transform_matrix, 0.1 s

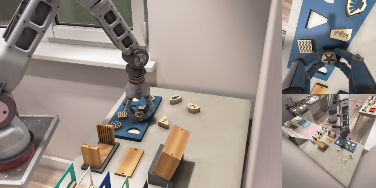R 700 276 43, 0 0 -100, 97 23 0, 24, tips 19 -19 146, 18 20 146, -18 20 146, -18 -19 146. Base. Camera 847 -755 785, -11 84 -53, 99 9 -6
matrix: -0.231 0.973 -0.004 0.700 0.973 0.231 0.002 0.276 0.003 -0.004 -1.000 0.043; gripper: 0.024; thumb: 0.019 -0.019 0.146; index: 0.018 0.020 0.146; middle: -0.018 0.020 0.146; ring: -0.018 -0.019 0.146
base: 0.000 0.000 0.000

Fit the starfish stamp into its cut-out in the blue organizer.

matrix: -0.231 0.973 -0.007 0.700 0.973 0.231 0.005 0.276 0.006 -0.006 -1.000 0.039; gripper: 0.009; thumb: 0.018 -0.015 0.145; index: 0.018 0.015 0.145; middle: -0.018 0.017 0.145; ring: -0.018 -0.016 0.145
